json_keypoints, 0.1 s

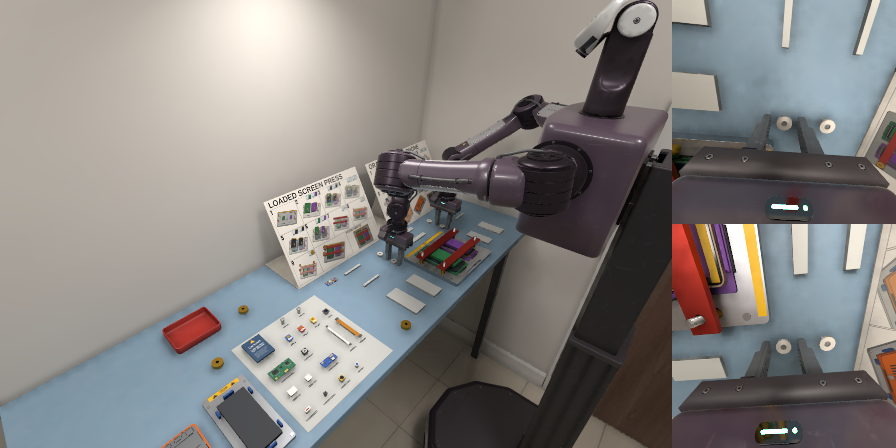R 497 -275 19, 0 0 -100, 100 1 0, 37. L 495 55 18, 0 0 -100, 100 0 0, 37. Base. Camera -82 920 774, 61 -61 -51, -71 -70 -1
{"right": {"points": [497.4, -274.9, 139.4, 468.4, -275.0, 19.5, 525.9, -274.5, 19.4]}, "left": {"points": [495.6, 55.9, 138.2, 524.1, 55.3, 18.1, 466.6, 55.4, 18.2]}, "base": [0.0, 0.0, 0.000]}

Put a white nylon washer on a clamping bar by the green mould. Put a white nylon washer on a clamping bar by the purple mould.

{"right": {"points": [497.2, -274.8, 139.6, 479.3, -274.7, 19.6, 514.7, -274.4, 19.5]}, "left": {"points": [495.5, 55.9, 138.3, 514.3, 55.3, 18.3, 476.3, 55.4, 18.3]}, "base": [0.0, 0.1, 0.000]}
